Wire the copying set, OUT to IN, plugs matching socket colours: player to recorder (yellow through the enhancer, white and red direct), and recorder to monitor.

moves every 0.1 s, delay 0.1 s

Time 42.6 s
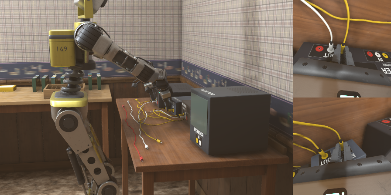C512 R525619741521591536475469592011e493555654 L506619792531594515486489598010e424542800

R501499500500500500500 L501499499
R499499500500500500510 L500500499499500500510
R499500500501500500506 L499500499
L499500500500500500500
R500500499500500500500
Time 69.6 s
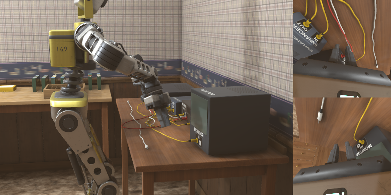C512 R516603595530590469566503575021e466529553 L497603750528594520414515549019e436553793

R483503499501514499500 L477501546501486503500
R484504499500514499500 L477502547501487502500
R484505500500514499500 L477503547501487502500
R484506499501515500500 L477505546501487503500
R485507499501515499500 L477507546501486503500
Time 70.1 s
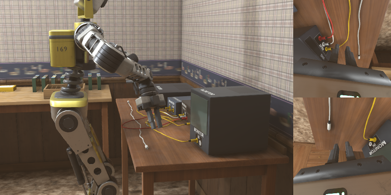C512 R506605595523590463584501555021e466531553 L483604776518594528404510526019e419537802

R486508499500514499500 L477509546501486503500
R487510499500514499500 L477511546500487503500
R488511500500514499500 L478513544500487502500
R489511500500514499500 L480512540500486502500
R492510500500514499500 L483511534500487503500
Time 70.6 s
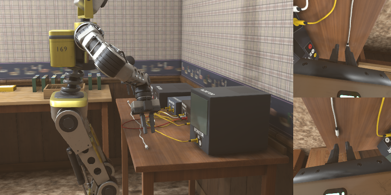C512 R499611594514590458596499529021e467535554 L471610801505595531400505500019e409523804

R495507499500511500500 L488508524500490502500
R497504500500507500500 L493505514500494501500
L496502506500497501500
R499500500500501500500
hold
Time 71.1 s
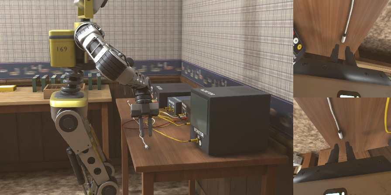C512 R497613594508590457599498515021e468538555 L466613810498595531401502486019e408521804

hold
hold
hold
L501500500
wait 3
R501507500 L500507500
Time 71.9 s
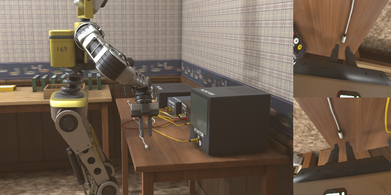C512 R497613594508590457599498515021e468538555 L466613810498595531401502486019e408521804

R501514500500500499500 L499514500
R500518500 L499519500501499500500
R500520500 L500520500
R500518500 L500517500
R500513500501501500500 L499513500
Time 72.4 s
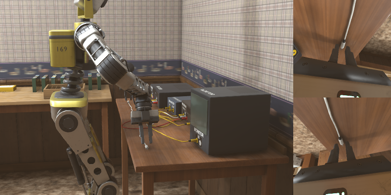C512 R497623594509590457599497515021e468542557 L466623810498595532401503485019e410527803

R500508500 L499508500
R500504500 L500504499
L501501500
hold
hold
R500500500500500500479 L500500501500500500480
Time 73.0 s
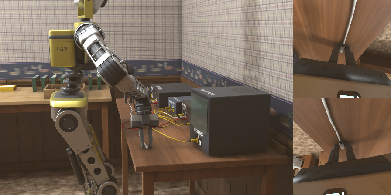C512 R497625594508590457599497514021e468543558 L466625810498595532401503485019e411529803

hold
hold
L500500500
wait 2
R501498500 L501494496
R501495500500499500500 L503486491
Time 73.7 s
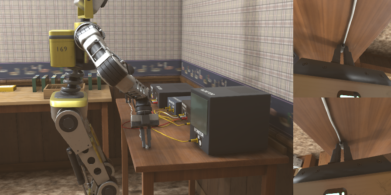C512 R497625594508590457599497514011e468543558 L466625810498595532401502485010e411529803

R501490499500497500500 L508477481500503499500
R502486499499494500500 L512473470500506499500
R504484499499490501500 L516475461500510498500
R504484499500487501500 L519482455500513498500
R505484498500485501500 L519486453500513498500
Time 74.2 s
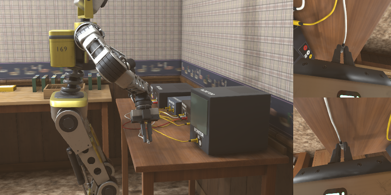C512 R498618594513590458597498526011e467540556 L472612795504595532400505497010e411527803

R506485498499485501500 L519487452500513498500
R508485498499486501500 L519488452499514498500
R509486498500486501500 L520491452499514497500
R510487497500486501500 L520494452499513497500
R511489497499486501500 L520496451499513498500
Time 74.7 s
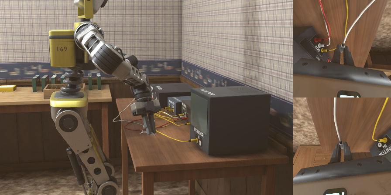C512 R503609592524590463584500554011e464530552 L484606765517594528404510525010e423544799

R513491497499486501500 L520498451499513498500
R515494496499485501500 L520500451499514497500
R516496496500485501500 L520501451499514497500
R517498496500486500500 L520501451499513498500
R517500496499486500500 L520502451499513498500
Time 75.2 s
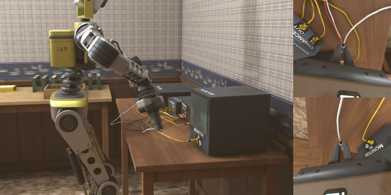C512 R510606591531590469568502573011e462526551 L495605741527594521413514547010e437557790

R516501495499486501500 L520502450498514498500e534510474
R516502495499486501500 L519501451498514498500e535503475
R516503496499485500500 L519501451498513498500e533502473
R515504497499485500500 L520501451498513498500e533497473
R515505496499486500500 L520501451498514498500e531496472
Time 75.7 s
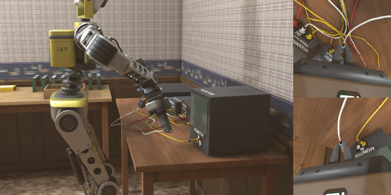C512 R520607589538590477545505589011e461524550 L506606713535593511428519567010e456562774

R515507496499486500500 L519502451497514498500
R513509496499486500500 L519502451497514498500
R511510497499486501500 L520503451498514498500
R511512498499485500500 L520505451498513498500
R511513498499485500500 L519508452497513499500
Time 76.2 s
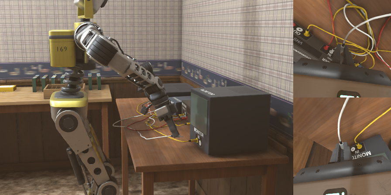C512 R528612586543589487516507599011e461525550 L519608683539592497451524584010e473561753

R511512499499486500500 L519510453497514499500e511501465
R512510500499486500500 L519513453497514499500e508501463
R513509501499486500500 L519515453497513499500e507499462
R515507502499486500500 L520516455497513499500e506497461
R515505502499486500500 L522515460497513499500e504495462
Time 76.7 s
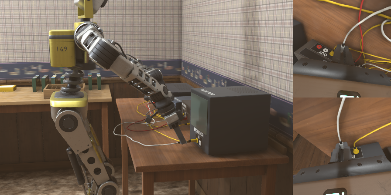C512 R534618587545589496491509599011e463527551 L529615660538591484472528592010e477561736

R513502502499489500500 L525511474498510499500e503493470
R510501503499493499500 L525508488498507499500
R506500502 L520505497
R504500501500499500500 L513502501
L506500502500500500500
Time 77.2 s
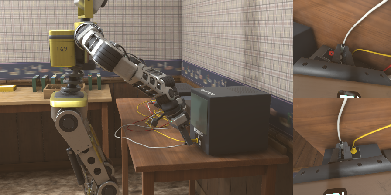C512 R540619588545589501477510597011e465530552 L541620650536590476486531594010e479557721

hold
hold
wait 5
L499501500
hold
L500500500
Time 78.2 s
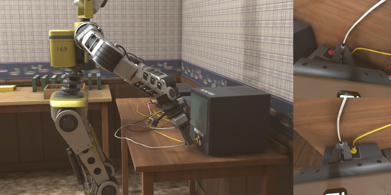C512 R540619588545589502477510597011e465530553 L541620650536590476486531594010e479557721

hold
R502500501 L503499500
R506500502499499501500 L506499500500500501500
R509500502 L508499501
R509500501 L509499502
R509500503 L509499502
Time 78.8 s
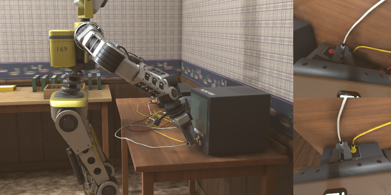C512 R542619588544590501476511596011e467531554 L543620650535590476485531594010e480556719

R509499503500500499500 L509500501500500499500
R510498503501499498500 L510500502
R512497504 L510500503501500499500
R512497505501499498500 L511500504501500498500
R514496505501499497500 L511500504
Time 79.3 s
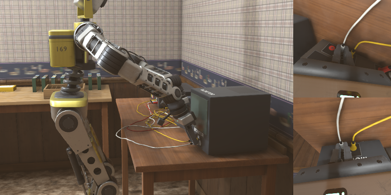C512 R545619589544590501475511596011e469533555 L547619651535590476486530594010e480554716

R514496506 L511500504
R513496505502499496500 L511500504
R513496505 L512500505
hold
R510497504501499497500 L509500504
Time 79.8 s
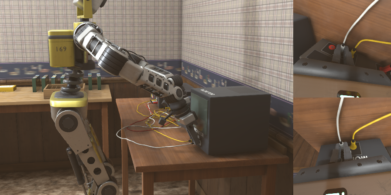C512 R546619589544590502475510596011e470534555 L548619651534591476486530594010e481553715

R505499502500500498500 L505500502500499497500
R503499501 L503500501500499498500
hold
R504499502501500499500
R504499501 L503500501
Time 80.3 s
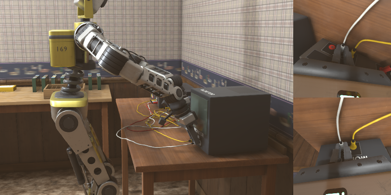C512 R547619589544590501475511596011e470533555 L548619651535590476486531594010e481553716

hold
hold
R501500500500500499500 L501500500500500500500
R499500499500500500510 L500500499500500500510
L499500499500500500506
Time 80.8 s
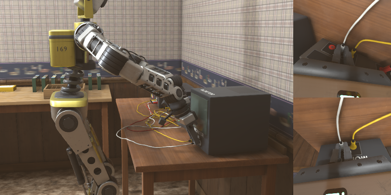C512 R547619589544590501475511596011e470533555 L548619651535590476486531594010e481553715

hold
hold
R499500500 L500499501
R497496500 L497494502
R494491500 L493486505
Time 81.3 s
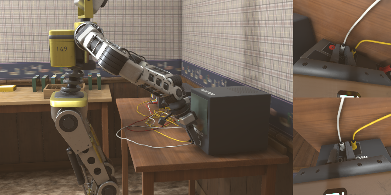C512 R546618589544590502475510596021e469533555 L547618651535590476486531594016e481554717

R490482501501501500500 L486475513501499500500
R486474504501501501515 L480468522502497500519e504500539
R483471506502501502500 L477467530504496500500e502499541
R482471507504501503500 L476470536505495501500e500497539
R482471508504501503500 L476473539505494501500
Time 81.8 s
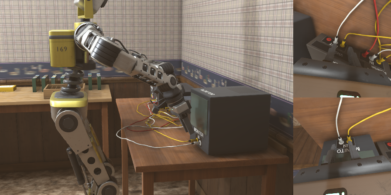C512 R539607591542591503477507597036e464526551 L538604662537591481482527595035e482553733

R483471510503501503500 L475474540505494501500
R482472512504501504500 L475474540505494501500
R482472512504501504500 L476474540505494501500
R482473512504501503500 L475475540506494502500
R483473512504501503500 L476475539506494502500e493493527
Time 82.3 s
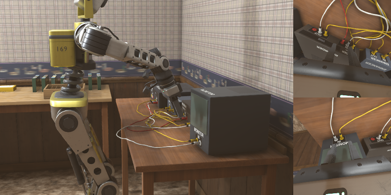C512 R528589597536593510479498598036e455515548 L523588686537593495470517594035e480548756

R484476510503501503500 L478477536505495502500
R487479509503501503500 L481481530505495502500e497486520
R491485506503501503500 L487486521504495501500e500483514
R495491503 L492492513503497501500e501487508
R498496502501500501500 L497496506e501493503
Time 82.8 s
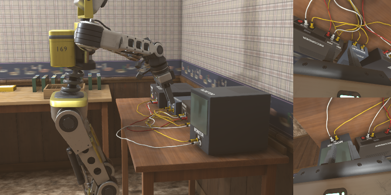C512 R521579601532594514481492598036e451512547 L514579700535593505462510592035e478543765

R499499501501500500500 L499499502
hold
R500501500
hold
hold
